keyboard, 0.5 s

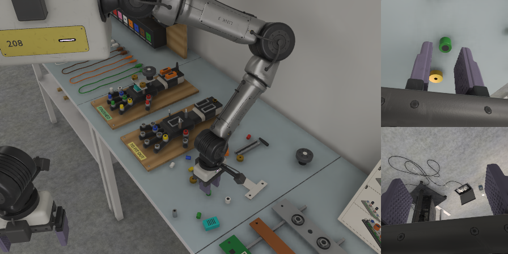R -295 622 386, 0 100 0, 99 0 12, 94. L 54 912 748, 0 100 0, -70 0 -72, 31. Base. Camera 958, 0 67 74, 100 1 0

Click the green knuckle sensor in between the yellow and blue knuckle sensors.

L> a1 f21
